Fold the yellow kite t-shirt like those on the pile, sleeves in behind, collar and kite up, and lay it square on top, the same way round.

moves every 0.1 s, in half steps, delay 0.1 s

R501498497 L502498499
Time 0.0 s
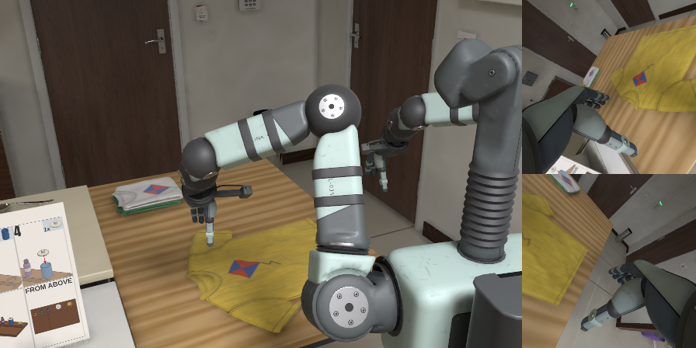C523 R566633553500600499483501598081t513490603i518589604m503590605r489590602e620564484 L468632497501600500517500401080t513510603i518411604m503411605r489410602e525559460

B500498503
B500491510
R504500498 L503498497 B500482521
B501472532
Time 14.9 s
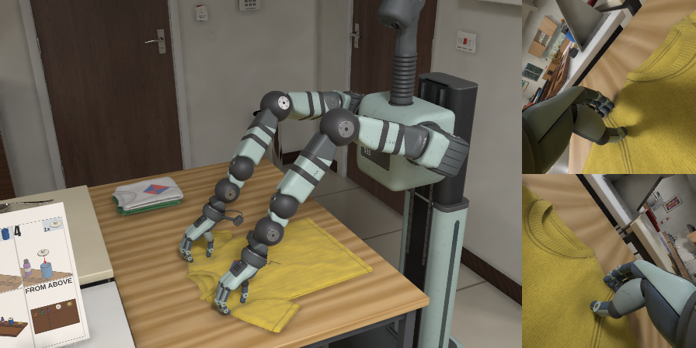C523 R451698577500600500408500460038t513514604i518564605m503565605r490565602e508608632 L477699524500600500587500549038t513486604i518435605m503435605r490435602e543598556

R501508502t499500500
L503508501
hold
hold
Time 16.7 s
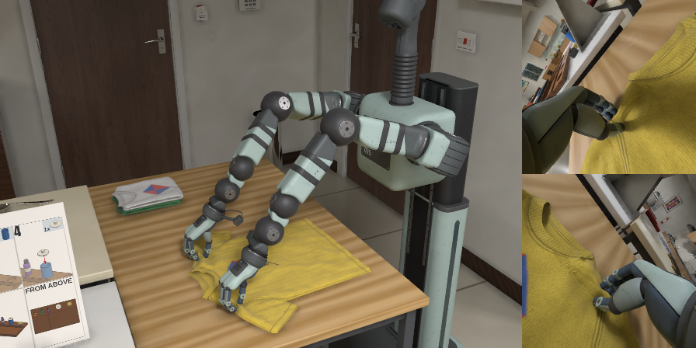C523 R451698577500600500408500460015t513521605i518548606m504548605r490549602e508608632 L477699524500600500587500549014t512478605i518451606m504451605r490452602e543598556

Rt500509499i500493499m500495500r500494500 Lt500491499i500507499m500505500r500506500
Rt500509499i500494498m500494500r500494500 Lt500496499i500507499m500505500r500506500
Rt500503499m500494499 Lm500505500r500505500
R503506503t501516495i499492497m500495498 L503506501t501491498m500502499
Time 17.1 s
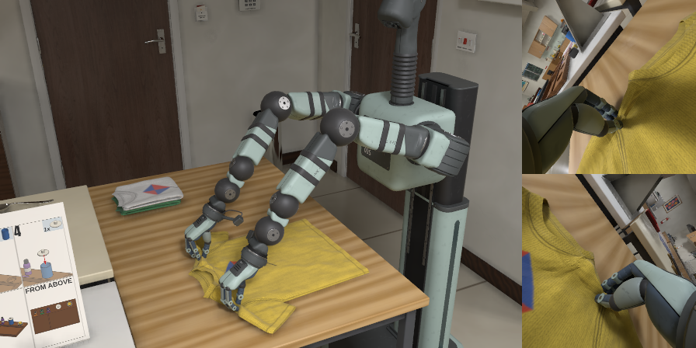C523 R451698577500600500408500460002t512527605i518541605m503542606r489541603e508608632 L477699524500600500587500549003t512473605i518458606m504457606r489459603e543598556

R503508503t503531487i498486493m501492495 Lt502476492i498510496m500505497
Rt506540478i497480489m501489493 Lt505464483i498516491m501508494
Lt506461479i498520489m501510494
hold
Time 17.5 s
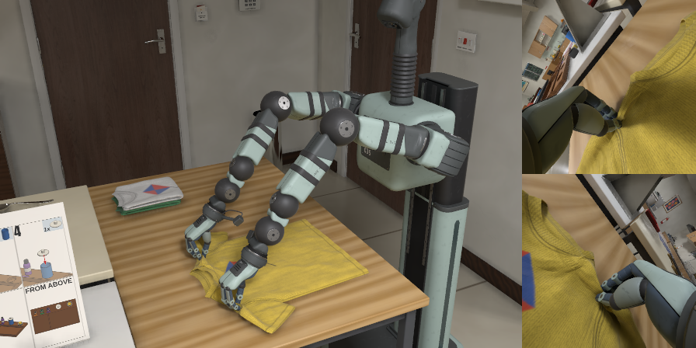C523 R451698577500600500408500460000t512529605i518540605m505540605r490538603e508608632 L477699524500600500587500549000t511471605i515459605m504459605r490462603e543598556

hold
Ri497479488 L503506501
Li497522488m501511494
L503508501
hold
Lt506464479
R502508504
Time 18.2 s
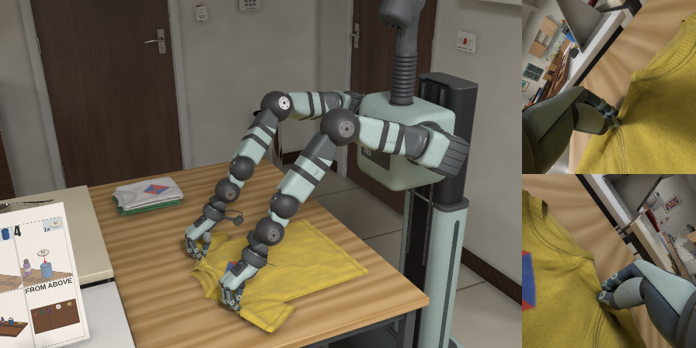C523 R451698577500600500408500460000t512530605i518541605m504540605r490538603e508608632 L477699524500600500587501549000t512469605i518458605m504459605r490462603e543598556

hold
hold
L501506502
hold
hold
L503508501
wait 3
R501506502 L501504502
R501496502e499496498 L501496502e497496499
R502482504e499482498 L501480502e497480499
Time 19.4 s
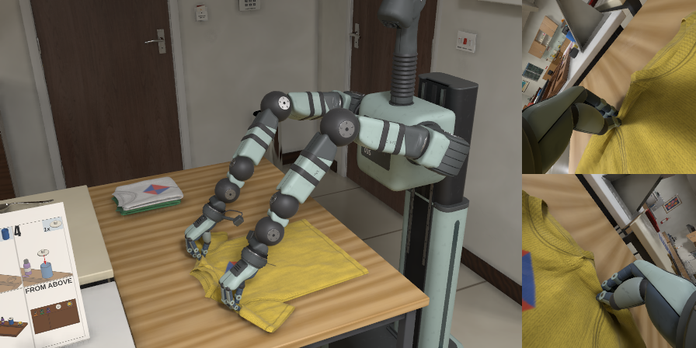C523 R451698577500600500408500460000t512530605i518541605m504540605r490538603e508608632 L477699524500600500587500549000t512469605i518458605m504459605r490462603e543598556

R503464503e499466498 L503462501e499464498
R503446503e500456500 L505444502e502454499
R503440503e500452500 L505440502e502452499
R503446503e500456500 L503446503e499458498
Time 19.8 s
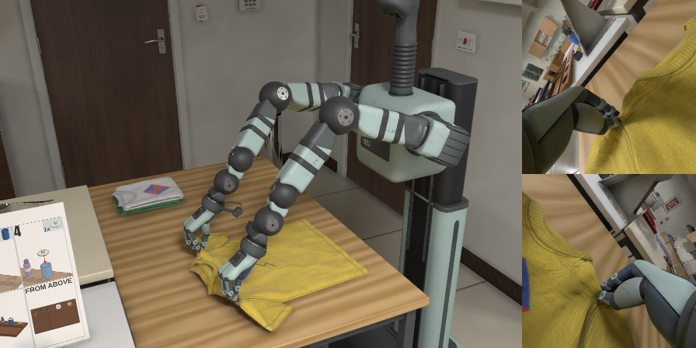C523 R450690577500600500408500460000t512530605i518541605m504540605r490538603e508600632 L477690524500600500587500549000t512468605i518458605m504459605r490462603e543591556

R501454502e499462498 L501454502e497462499
R500454500e499462498 L500454500e497462499
R503456501e501462497 L502456499e498464496
R503456501e501464497 L503458501e498466496
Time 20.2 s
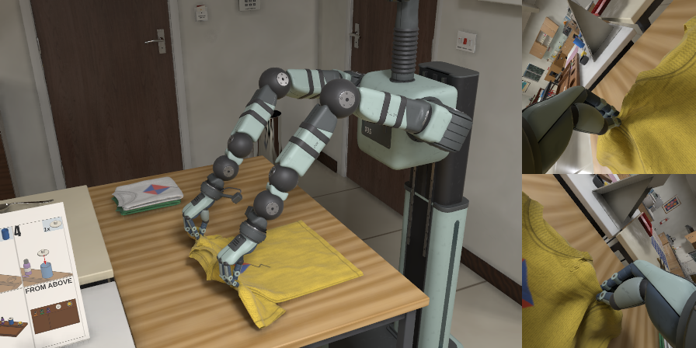C523 R451680577500600500408500460000t512530605i518541605m504540605r490538603e508591632 L477680524500600500587500549000t512468605i518458605m504459605r490462603e543581556

R503456501e499466498 L503458501e498466496
R501456502e499464498 L503456501e497464497
R502458504e499464498 L503456501e497464497
R503462501e498466496 L503462501e497468497
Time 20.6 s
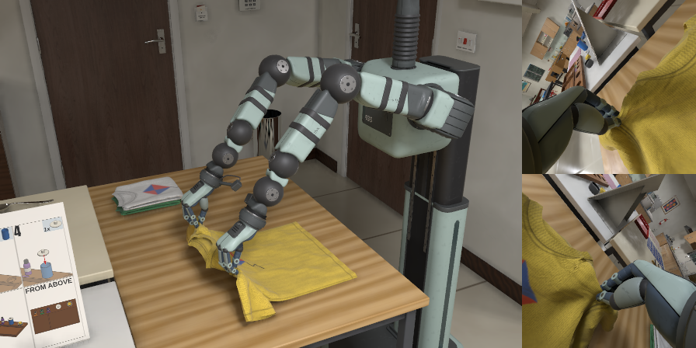C523 R451671577500600500408500460000t512530605i518541605m504540605r490538603e508582632 L477671524500600500587500549000t512468605i518458605m504459605r490462603e543572556

R503474503e498478496 L503476501e494480496
L501488502
hold
hold
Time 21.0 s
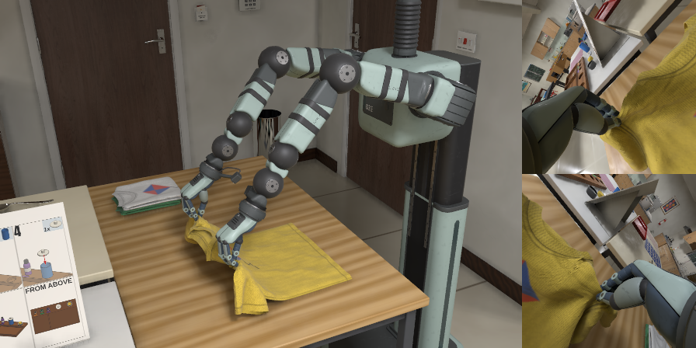C523 R451667577500600500408500460000t512530605i518541605m504540605r490538603e507576632 L477667524500600500587500549000t512468605i518458605m504459605r490462603e542566556

hold
hold
hold
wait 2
L503498501
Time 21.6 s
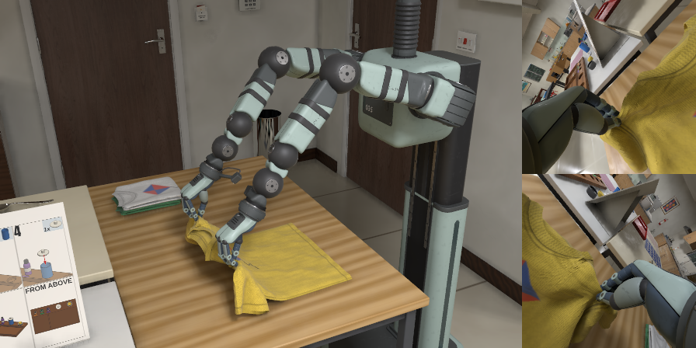C523 R451667577500600500408500460000t512530605i518541605m504540605r490538603e507576632 L477667524500600500587500549000t512468605i518458605m504459605r490462603e542566556

hold
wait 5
R497486503499500503500 L497486503
R492472508 L492470508499500503500
R487454515498500505500 L485452511498500505500
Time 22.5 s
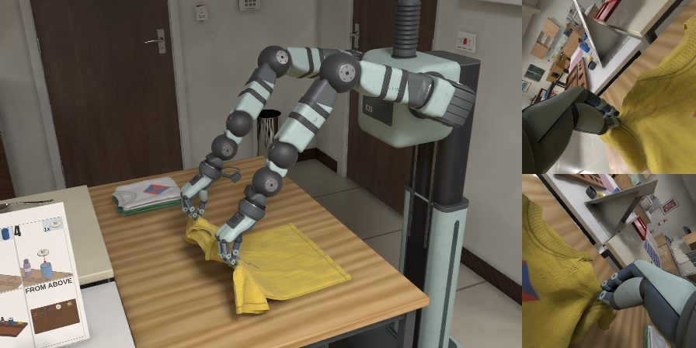C523 R450666577499600500408499460000t512530605i518541605m504540605r490538603e507575632 L476666524500600500587500549000t512468605i518458605m504459605r490462603e542566556

R484444518496500506500 L480444515497500508500e511476504
R481436517497500508500 L477438517495502509500e513474499
R479438518497502508500 L477438517496502506500
R479438518497502508500 L478436514496502506500
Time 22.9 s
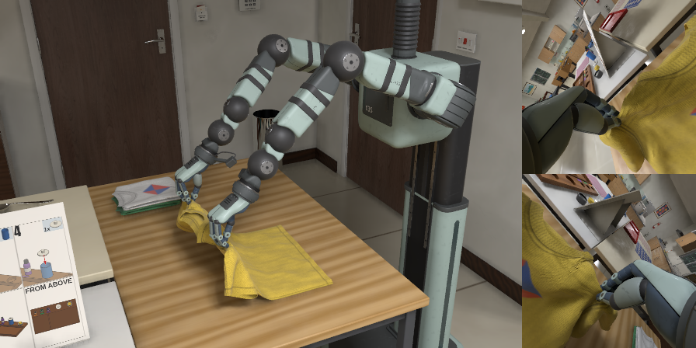C523 R446654580495600498408494460000t512530605i518541605m504540605r490538603e507568636 L472655527495600497587506548000t512468605i518458605m504459605r490462603e545560558

R480440520496502506500 L477438517497502508500
R478438520497502508500 L478438519497500508500
R480438520497502508500 L478438519496500506500e509482500
R480440520497500508500 L478438519494502507500e510484498
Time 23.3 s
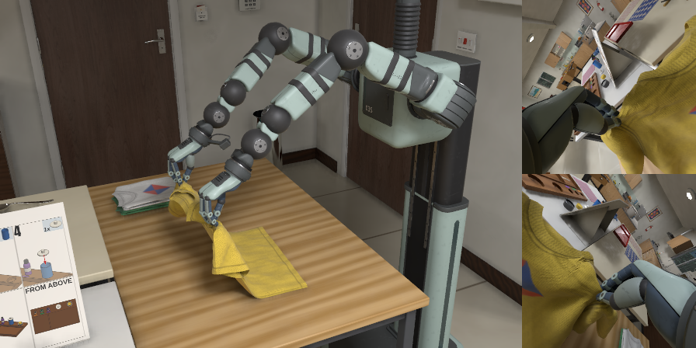C523 R441642583489599496408488462000t512530605i518541605m504540605r490538603e508561641 L466642530490599495587511548000t512468605i518458605m504459605r490462603e547554561

R478438519497500508500 L477438517495502509500e507488506
R478440520497502508500 L477440517497502508500
R478438520497502508500 L476440519497502508500
R478440520497502508500 L476440519497502508500
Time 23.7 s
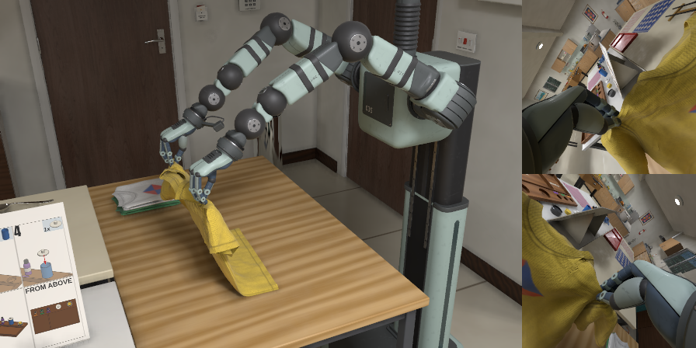C523 R436630587484598493409482463000t512530605i518541605m504540605r490538603e510555645 L460630533485599492587517546000t512468605i518458605m504459605r490462603e550550562

R478440520497502508500 L476440519497502508500e503494501
R478442520497502508500 L475440517495500509500e502496499
R478440520497502508500 L475440517495500509500
R476440521498502510500 L476442521497502508500
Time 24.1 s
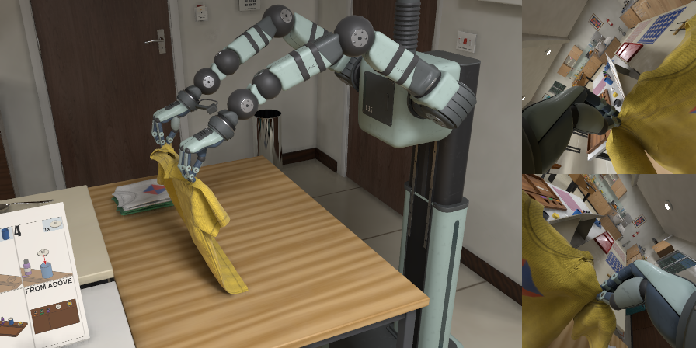C523 R430618591478597491409477465000t512530605i518541605m504540605r490538603e511550649 L454618537479597489586524545000t512468605i518458605m504459605r490462603e551547564

R477440523498502510500 L476440521497502508500
R477442523497502508500 L475440522495502509500
R479444522497502508500 L476444521495502509500e494510502
R481448521497500508500 L479450518497502508500e493510499
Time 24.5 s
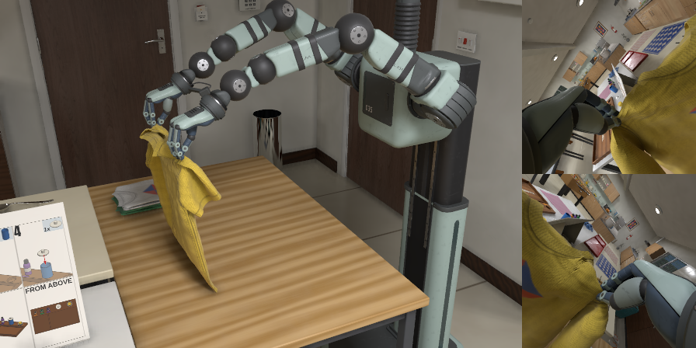C523 R425606595473596490410471467000t512530605i518541605m504540605r490538603e513546652 L448606541473595487585530543000t512468605i518458605m504459605r490462603e551546567

R486456517497500508500t506537479 L484458513498502505500e492512501
R490466511 L487468510498502505500e491512504
R493478509500502504500 L492478508
R498490505 L499488503
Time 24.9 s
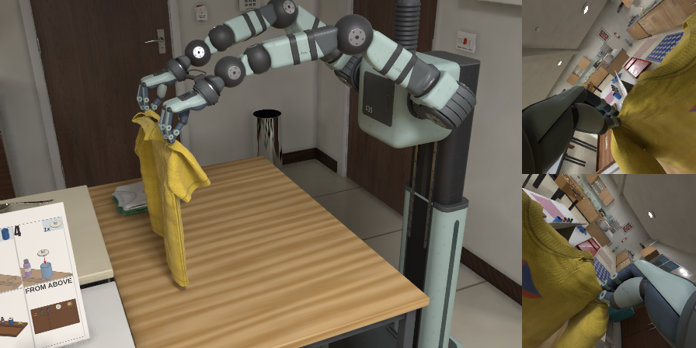C523 R421598599468594488412466467000t512531605i518541605m504540605r490538603e514545655 L444598544469594486585534541000t512468604i518458605m504459605r490462603e551547568

hold
hold
R504498498
hold
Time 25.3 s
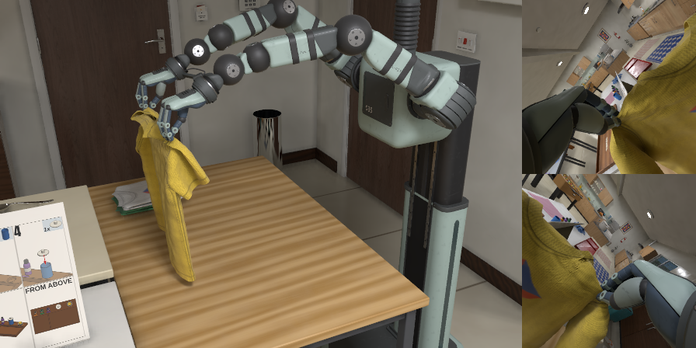C523 R420597599467594489412466468000t512531605i518541605m504540605r490538603e514544655 L443597545469594486585534541000t512468604i518458605m504459605r490462603e551547568

hold
hold
R504498500
L506498498
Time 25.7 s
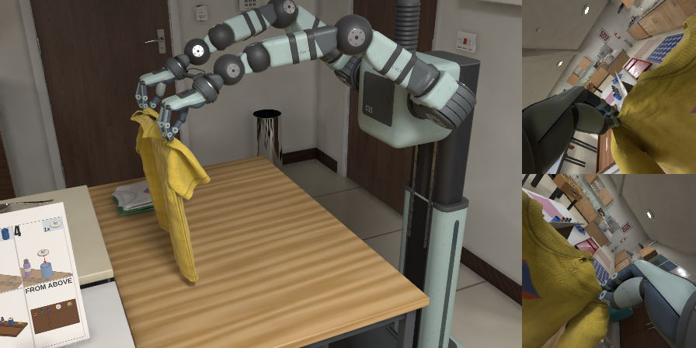C523 R420597599468594489412466468000t512531605i518541605m504540605r490538603e514545655 L443597545469594486585534541000t512468604i518458605m504459605r490462603e551547568

hold
R504498500
hold
R504498500
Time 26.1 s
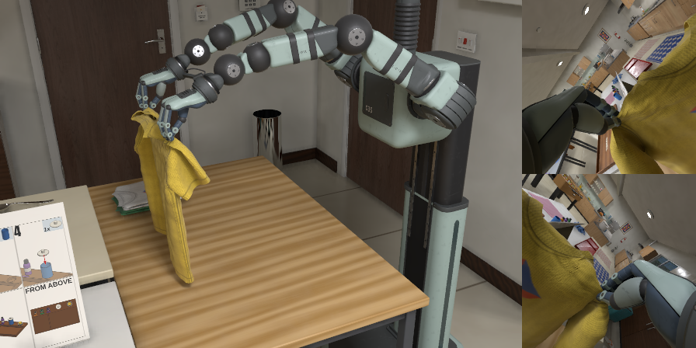C523 R421597599468594489412466468000t512531605i518541605m504540605r490538603e514544655 L443597544469594486585534541000t512468604i518458605m504459605r490462603e551547568

hold
hold
hold
hold
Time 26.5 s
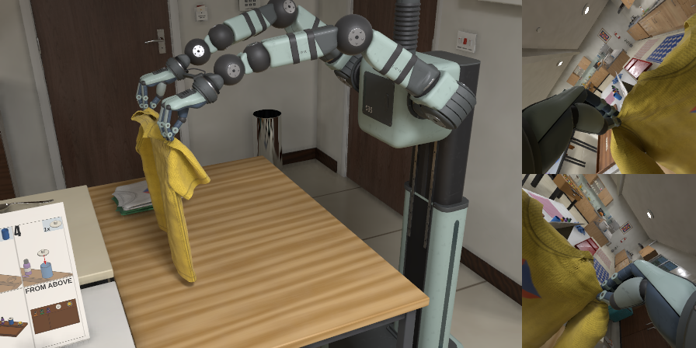C523 R421597599467594489412466468000t512531605i518541605m504540605r490538603e514544655 L443597544469594486585534541000t512468604i518458605m504459605r490462603e551547568

hold
hold
hold
hold
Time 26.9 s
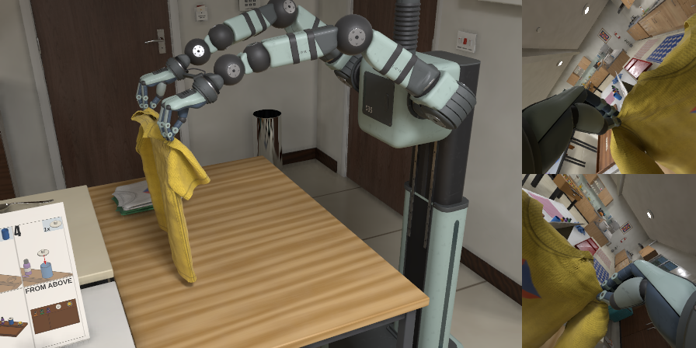C523 R421597599468594489412466468000t512531605i518541605m504540605r490538603e514544655 L443597544469594486585534541000t512468604i518458605m504459605r490462603e551547568

hold
hold
hold
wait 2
R504510500500498500500 L506510499
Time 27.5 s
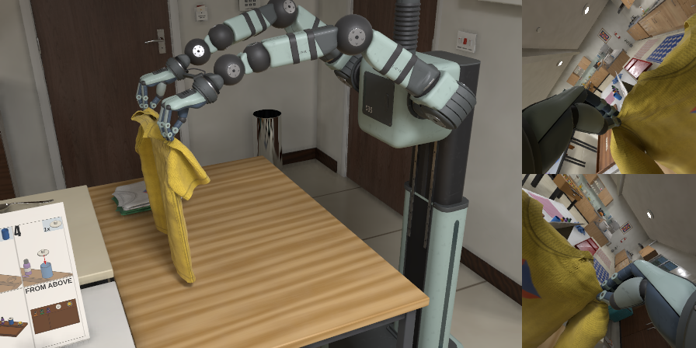C523 R421597599468594489412466468000t512531605i518541605m504540605r490538603e514544655 L443597544469594486585534541000t512468604i518458605m504459605r490462603e551547568

R507522501 L507524501498502501500
R508538503500496500500 L508540503498506501500
R511548504500494500500 L511548504498506501500
R515554504499494498500 L515552504500506500500
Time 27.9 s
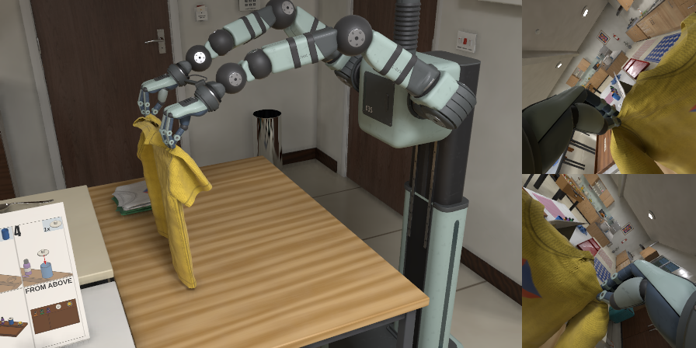C523 R421602599468594488412466467000t512531605i518541605m504540605r490538603e513545656 L444602545469594486585534539000t512468604i518458605m504459605r490462603e551547568

R518552507498494501500 L518552505500506500500
R524550509498494501500 L522552506500506500500e495508485
R528548510500494500500 L528550510500506500500e498506479
R532546512500494500500 L532546512500506500500e499502483
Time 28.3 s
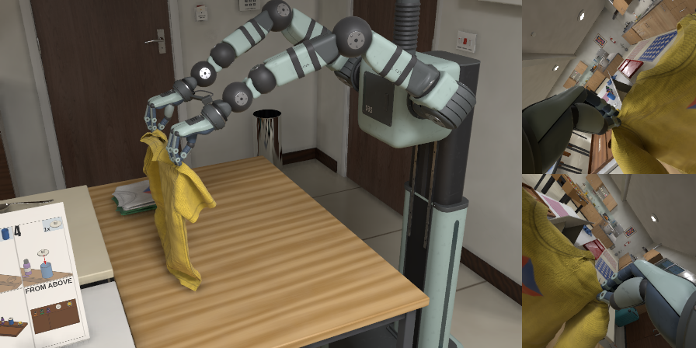C523 R425614601469594486414465463000t512531605i518541605m504540605r490538603e511547659 L448614546468594487587534535000t512468604i518458605m504459605r490462603e550548566

R534544513500494500500 L536544513500506500500e500500491
R538542516500496500500 L537542515500506500500e500498496
R539538516500496500500 L539538516500504500500e501500497
R540536517500496500500 L539536516500504500500
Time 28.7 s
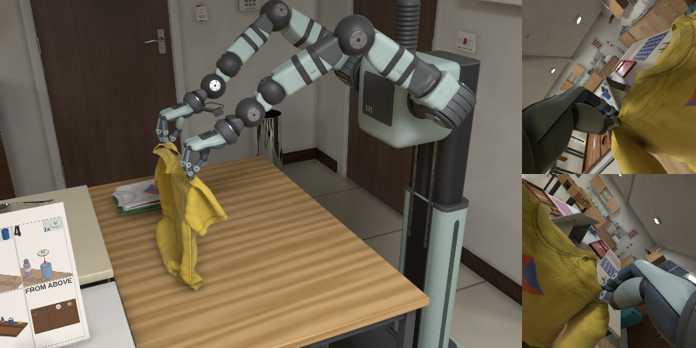C523 R432624603469594485415466460000t512531605i518541605m504540605r490538603e510548663 L454624549468594488588534531000t512468604i518458605m503459605r490462603e551547564

R542536517500496500500 L541538515500504500500
R542536517500496500500 L541536515500504500500e500502489
R540536517502496499500 L544536516500504500500e498504479
R539536516502496499500e490512517 L541536515500504500500e496506482
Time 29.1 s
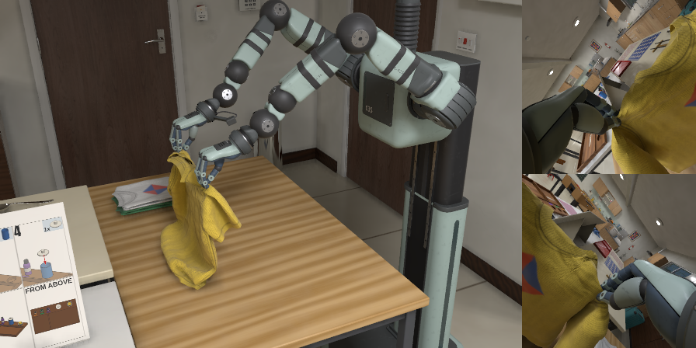C523 R439631606469594484416465457000t512531605i518541605m504540605r490538603e510548667 L462631552467594489589534529000t512468604i518458605m503459605r490462603e552546564

R541538515500496500500 L541540515500504500500
R540540517500496500500 L539540516500504500500
R540538517500496500500 L540538517500504500500
R540538517500496500500 L539538516499504498500
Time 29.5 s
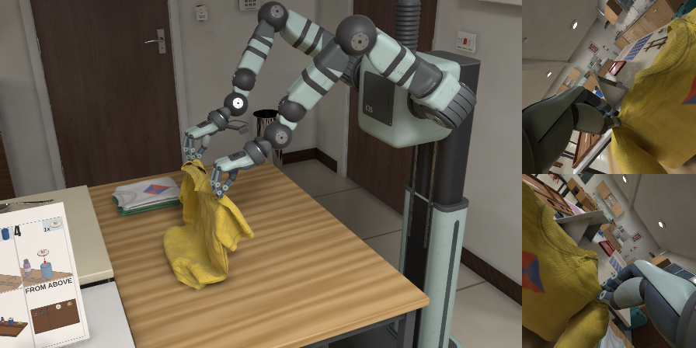C523 R448640610470594483418466455000t512531605i518541605m504540605r490538603e508550671 L471640556467594490590535527000t512468604i518458605m503459605r490462603e552546562

R539536516500496500500 L539538516499504498500
R539538516500496500500 L541538515500504500500
R539538516501496497500 L541540515500504500500
R539536516501496497500 L541538513500504500500e487522486
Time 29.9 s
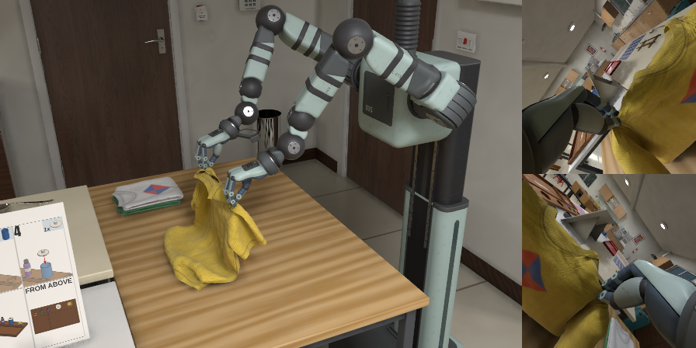C523 R456648614471594482419466452000t512531605i518541605m504540605r490538603e507553673 L479648559467594491591534524000t512468604i518458605m503459605r490462603e550548563

R540538517502496499500 L541538515499504498500e488524472
R540538517500496500500 L541538515499504498500e489524479
R540536517500496500500 L541538515501504497500
R542536517502496499500 L542538517
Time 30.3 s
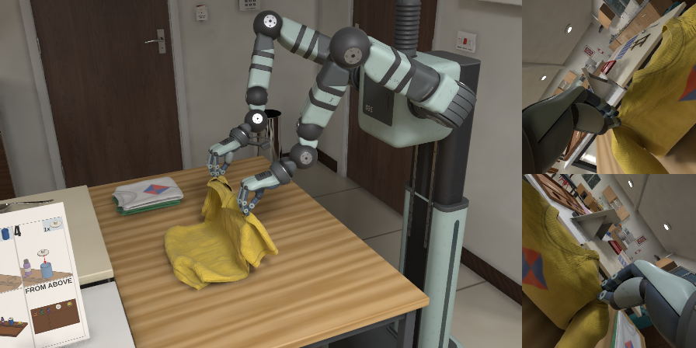C523 R464656617472594482420467450000t512531605i518541605m504540605r490538603e504557675 L487656562468594492592533521000t512468604i518458605m503459605r490462603e548553559

R543536518502496499500 L542536517500504500500
R540536517501496497500 L544536516499504498500
R540536517499496498500 L542536512499504498500e486532489
R537530515500496500500 L538532512e488534472
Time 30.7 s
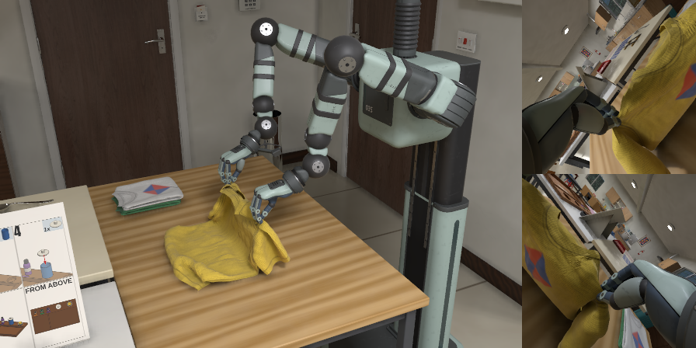C523 R472663621474595482421468448000t512531605i518541605m504540605r490538603e502562677 L495663566469595493593532519000t512468604i518458605m503459605r490462603e545557560

R532526512 L533528510502502499500e490532478
R524518509502498499500 L525518507e493520494
R518512507 L518512505e496514500
R511504504 L511504504
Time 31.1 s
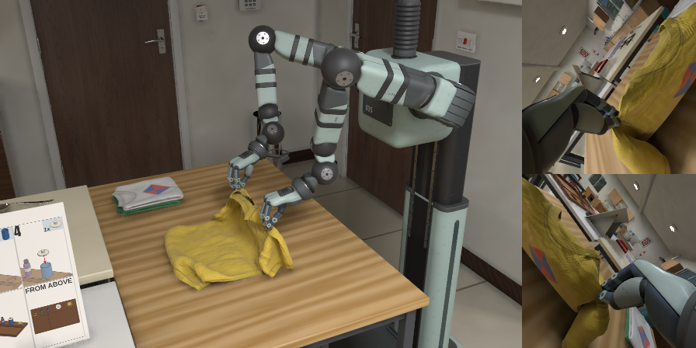C523 R477668623475595482422469446000t512531605i518541605m504540605r490538603e500568678 L500668567469595494593532518000t512468604i518458605m503459605r490462603e543563557

hold
hold
hold
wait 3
L504500500499500498500e504514459
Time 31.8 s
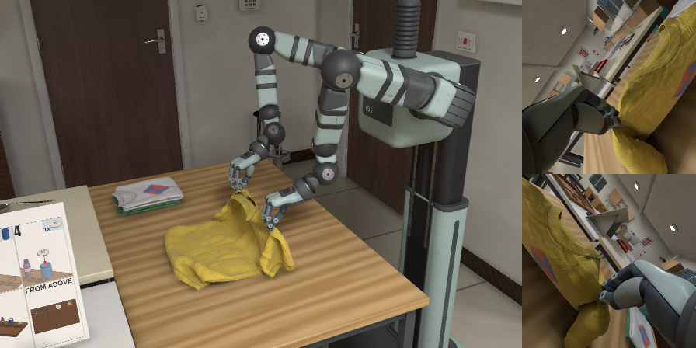C523 R478669623475595482422469446000t512531605i518541605m504540605r490538603e500569678 L501669568469595494593532518000t512468604i518458605m503459605r490462603e543564557

Le511526421
L505502496e517538408
Le523544412
L506500498e525550417
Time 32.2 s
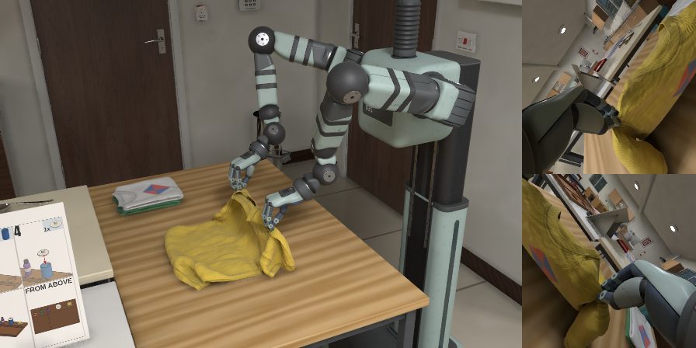C523 R478669623475595482422469446000t512531605i518541605m504540605r490538603e500569678 L501669568470595494593531518000t512468604i518458605m503459605r490462603e545569544

Le530552424
L504498498e532554429
L504500498e536556437
L504500498500500500500e536560443
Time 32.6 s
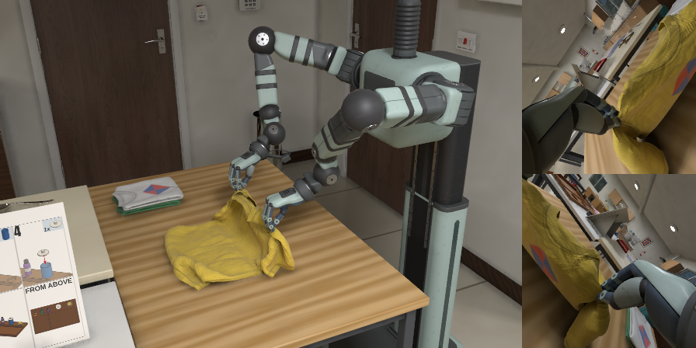C523 R478669623475595482422469446000t512531605i518541605m504540605r490538603e500569678 L501669568469595494593531518000t512468604i518458605m503459605r490462603e551580528

L504500500e537560454
L504500500e539560459
Le539558465
L503498503500500500500e536558473
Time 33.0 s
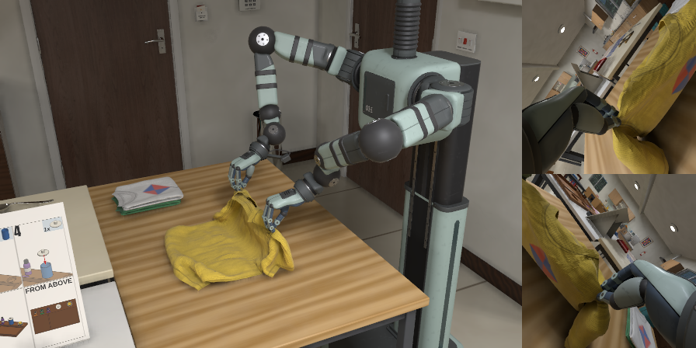C523 R478669623475595482422469446000t512531605i518541605m504540605r490538603e500569678 L501669568469595494593531518000t512468604i518458605m503459605r490462603e559593518

L503500503e536556478
L503500501500502500500e540552481
Le540552487
L503498503e537552490
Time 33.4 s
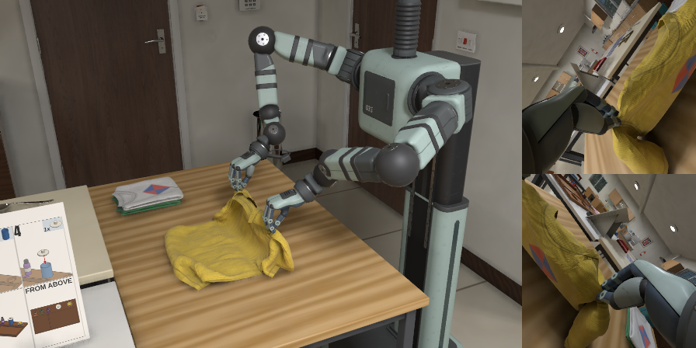C523 R478669623475595482422469446000t512531605i518541605m504540605r490538603e500569678 L501669568470595494593531518000t512468604i518458605m503459605r490462603e567605512

L503498503500500500500e531548495
Le530546498
L502500504e531546502
Le532546504
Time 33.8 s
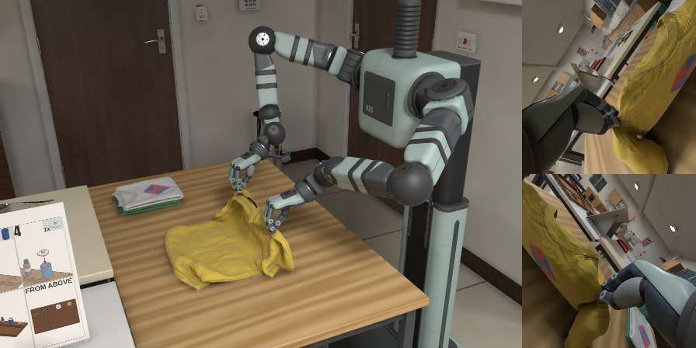C523 R478669623475595482422469446000t512531605i518541605m504540605r490538603e500569678 L502669568470595494593531518000t512468604i518458605m503459605r490462603e575615511

Le528542505
R511500504 L509500505
R518502507 L516502511500500500500
R529506511501502497500 L524502516501500497500
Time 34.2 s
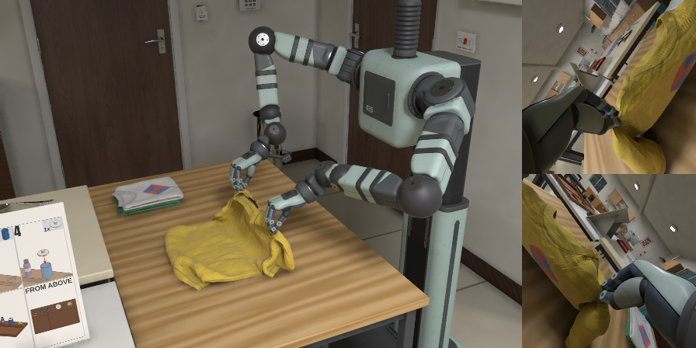C523 R479669624475595483422469446000t512531605i518541605m504540605r490538603e500569678 L503669568470595494593531518000t512468604i518458605m503459605r490462603e580623511

R535508515503502497500 L535506520501498497500
R542508517503502497500 L538510518500498496500
R542510517503502497500 L538510518500498496500
R541512515503502497500 L541512519502498495500
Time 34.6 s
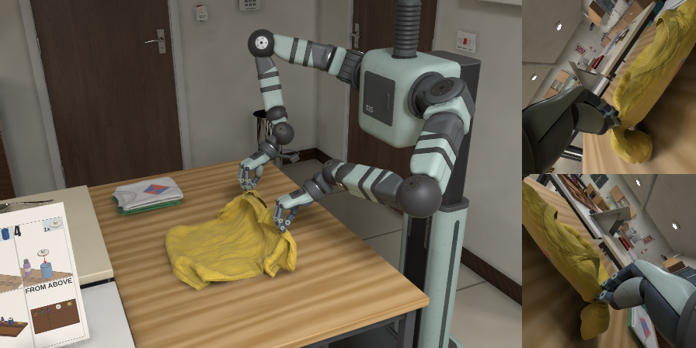C523 R485670626477596484420472447000t512531605i518541605m504540605r490538603e500571679 L508670571472596494594529519000t512468604i518458605m503459605r490462603e580623511

R540512517503502497500 L540510517502496495500
R542512517503502497500 L540512517
R540512517501502497500 L540514517500498496500
R540514517501502497500 L538512516500498496500
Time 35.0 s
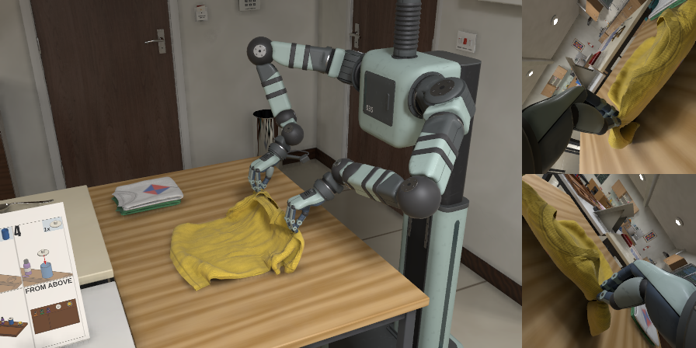C523 R494673629479597487419475447000t512531605i518541605m504540605r490538603e498577680 L517673575476597494594525521000t512468604i518458605m503459605r490462603e580624512

R540514517502502495500 L540516517501498493500
R541514515502502495500 L538514518502498495500
R541514515503502497500e510578537 L539516516502498495500
R537514515503502497500e518580551 L534514513500498496500
